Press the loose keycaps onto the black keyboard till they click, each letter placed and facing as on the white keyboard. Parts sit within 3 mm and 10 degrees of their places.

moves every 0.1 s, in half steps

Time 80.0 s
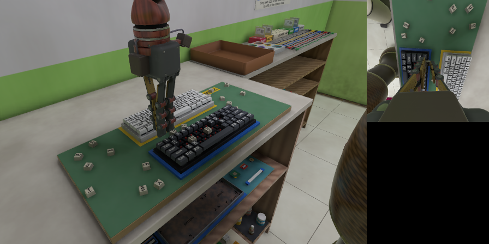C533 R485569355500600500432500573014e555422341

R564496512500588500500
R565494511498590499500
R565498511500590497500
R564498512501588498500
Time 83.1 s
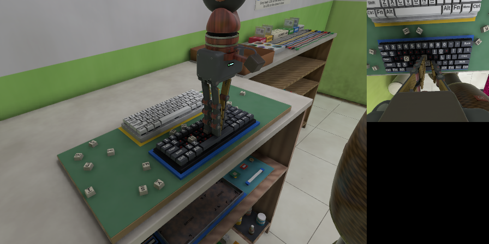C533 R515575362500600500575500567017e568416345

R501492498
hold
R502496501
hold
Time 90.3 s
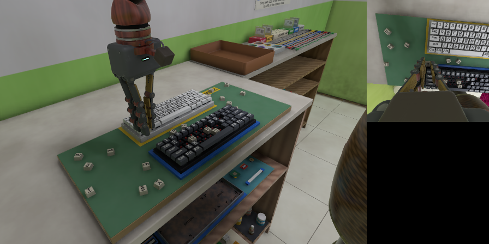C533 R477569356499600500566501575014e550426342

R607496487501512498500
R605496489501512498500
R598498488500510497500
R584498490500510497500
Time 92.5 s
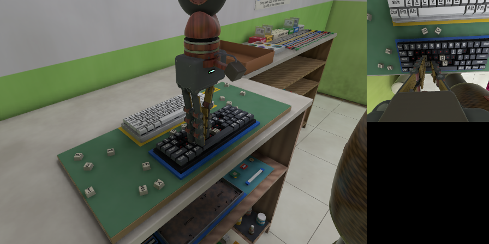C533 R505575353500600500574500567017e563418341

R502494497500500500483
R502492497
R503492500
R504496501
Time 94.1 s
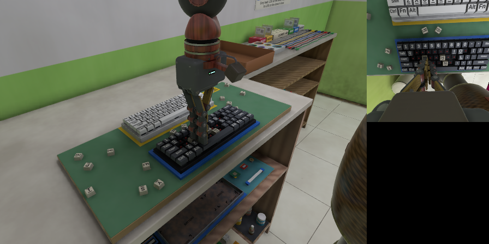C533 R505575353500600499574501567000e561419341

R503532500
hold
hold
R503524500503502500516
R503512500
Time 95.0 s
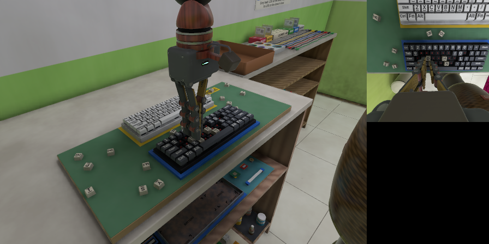C533 R501570352500600500570500571013e564416340

R435484485500472500500
R412494479500468500500
R400498478499468502500
R400498478499466502500
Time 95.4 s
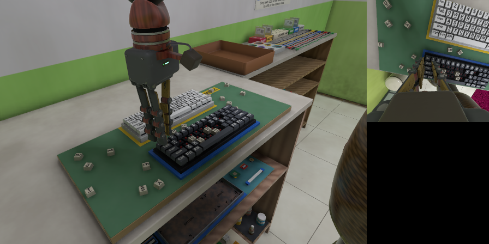C533 R484569348501600500554500584022e554422338

R401496481500466503500
R402494479500466503500
R400494478499466502500
R402498479499466502500
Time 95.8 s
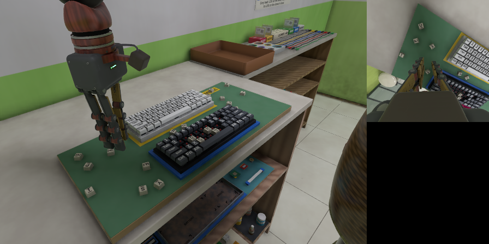C533 R459569343501600500527500596022e542432336

R411506481500468503500
R424514484500470503500
R449526488500476503500
R472538493500486503500
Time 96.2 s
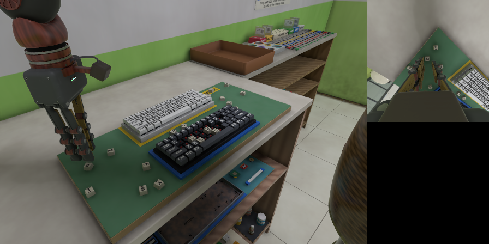C533 R444573340501600500508500600022e532444334

R491534498500494503500
R500522500
R504512498
R504508498
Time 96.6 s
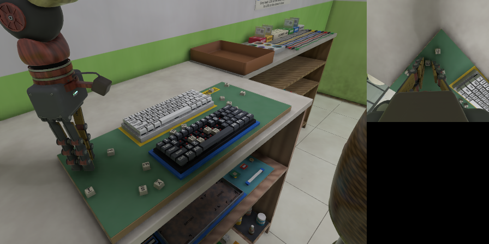C533 R443580340500600500506500600022e530449334

R503506500
R503504500
hold
R503496500
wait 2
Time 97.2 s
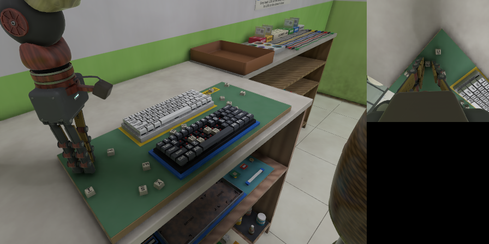C533 R443581340500600500506500600022e529450334

R503496500500500500491
hold
hold
hold
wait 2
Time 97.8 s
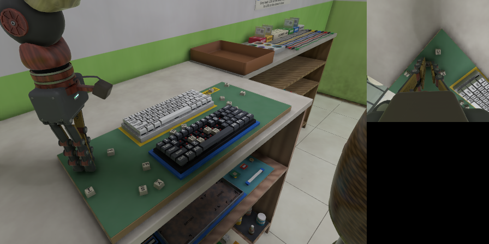C533 R443581340500600500506500600014e529450334

hold
hold
R506486499499502502500
R510474503499508502500
R527454511500526500500
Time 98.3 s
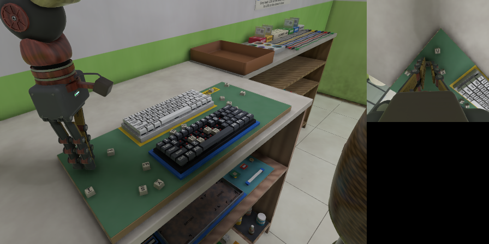C533 R443580340500600500507500600014e530448334

R547442521501546498500
R568448533500564500500
R589468542500576500500
R598486546498578499500
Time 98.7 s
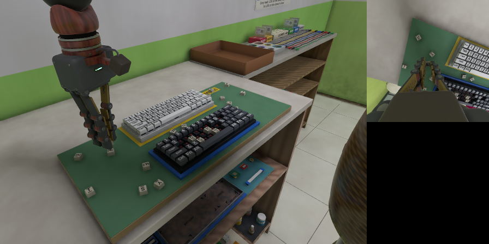C533 R457570347499600500551500586014e541434338

R598494546498578499500
R597498545500580497500
R598496546501580498500
R598496546501580498500
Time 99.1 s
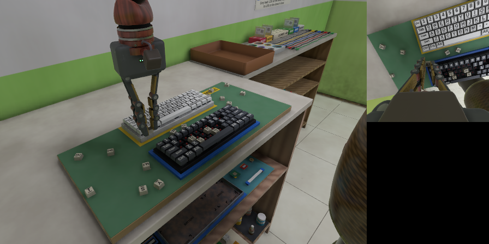C533 R478569358499600500591501541014e552425343

R600496545501580498500
R598496546500580497500
R600498548500578497500
R597498548501578498500
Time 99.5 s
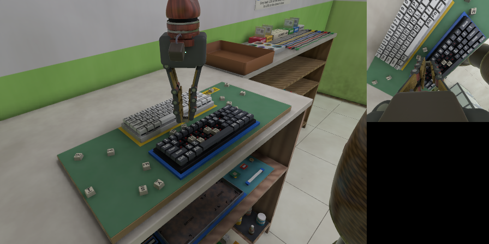C533 R499569368500600500598500482014e563418348

R595498544501578498500
R583496537501574498500
R568498530501564498500
R542502520501544498500
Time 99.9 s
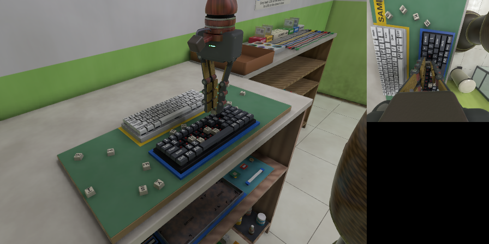C533 R517569377500600500574500433014e573414352

R520506510501524498500
R508508503
R503506500
hold
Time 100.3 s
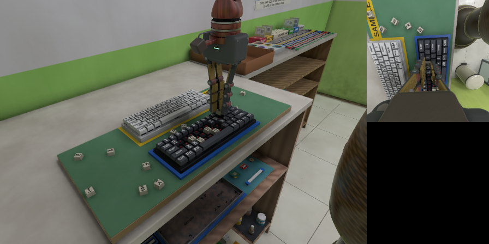C533 R520572378500600500567500425014e573414353

hold
hold
R503504500
R503510500
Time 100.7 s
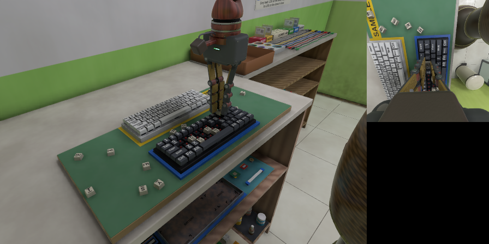C533 R520572378500600500567500426014e572415353

R503512500
R501510498
R503506500
hold
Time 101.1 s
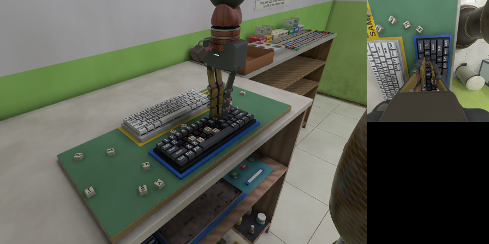C533 R520575378500600500567500426014e571416354

R503498500
hold
R503498500500500500503
hold
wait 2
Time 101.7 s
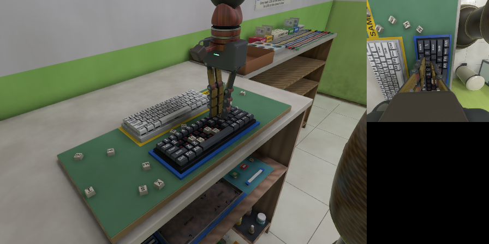C533 R520575378500600500567500426017e571416354

hold
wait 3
R503494500500500500491
R503492500500500500491
R501492498500500500483
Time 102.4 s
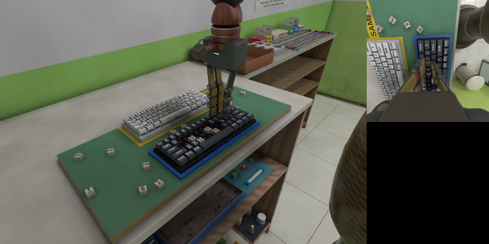C533 R520574378500600500567500426017e571416354

R502496497
hold
hold
hold
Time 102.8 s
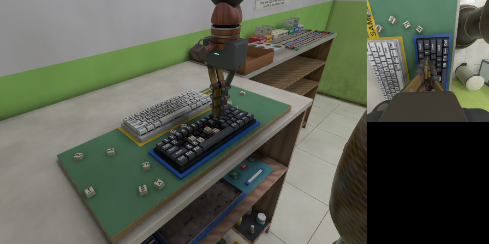C533 R520574378500600500567500426000e571416353

hold
hold
hold
R503508500
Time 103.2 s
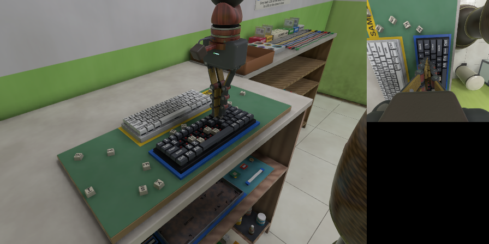C533 R520574378500600500567500426000e571416353

R503520500
R503524500
R503530500
R503532500
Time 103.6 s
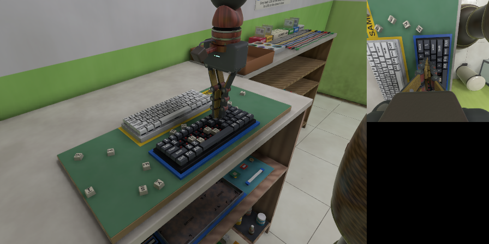C533 R520575378500600501567501426000e570417354

hold
hold
R503524500498500499516
R503512500
